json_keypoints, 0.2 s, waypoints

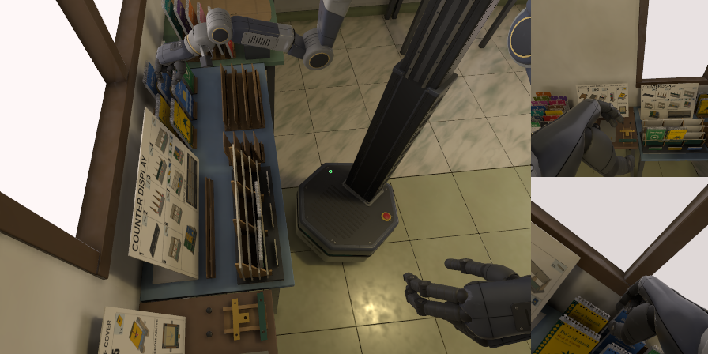R 481 -517 1052, 27 -21 -94, 74 -59 34, 10, tips 15 29 125, 15 64 126, 6 44 74, -10 40 66, -21 39 59. L 531 308 1286, -13 -55 -83, -93 34 -9, 57, tips 15 -11 124, 24 -82 125, 6 -83 125, -10 -40 66, -22 -39 60. Base. Camera 768 221 1750, -33 -36 -87, -72 69 -1
{"right": {"points": [449.6, -491.7, 1165.3, 470.5, -508.1, 1047.3, 492.4, -525.6, 1057.3], "thumb": [14.6, 29.1, 124.6], "index": [15.1, 64.3, 125.6], "middle": [6.2, 43.5, 74.0], "ring": [-10.0, 40.4, 65.9], "little": [-21.0, 39.5, 59.3]}, "left": {"points": [546.3, 373.5, 1385.5, 495.5, 320.8, 1283.0, 567.0, 294.4, 1289.7], "thumb": [14.9, -10.9, 124.0], "index": [23.6, -82.4, 125.3], "middle": [6.0, -82.6, 125.3], "ring": [-9.8, -40.2, 66.1], "little": [-21.5, -39.2, 59.9]}, "base": [0.0, 0.0, 0.000]}

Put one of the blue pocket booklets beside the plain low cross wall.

{"right": {"points": [442.2, -543.5, 1168.2, 464.9, -560.9, 1050.7, 486.7, -578.3, 1061.3], "thumb": [14.8, 29.2, 124.6], "index": [14.9, 64.1, 125.6], "middle": [5.9, 44.0, 73.4], "ring": [-10.1, 40.2, 65.7], "little": [-20.7, 39.5, 59.5]}, "left": {"points": [546.3, 373.6, 1385.3, 495.4, 320.9, 1282.8, 567.0, 294.4, 1289.6], "thumb": [14.9, -11.0, 124.0], "middle": [5.8, -82.8, 125.4], "little": [-21.5, -39.2, 59.7]}, "base": [0.0, 0.2, 0.000]}
